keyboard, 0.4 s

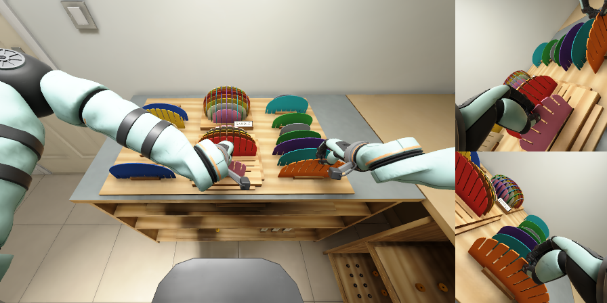R 277 401 284, 0 99 12, 0 -12 99, 0, tips 15 38 102, 19 47 104, 5 47 103. L -3 403 279, 3 99 14, -22 15 -96, 0, tips 15 -37 101, 17 -47 104, 4 -44 102. Base. Head 0 45. Camera 1369, 0 78 62, 100 0 0

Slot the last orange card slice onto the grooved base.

L> f5 i1
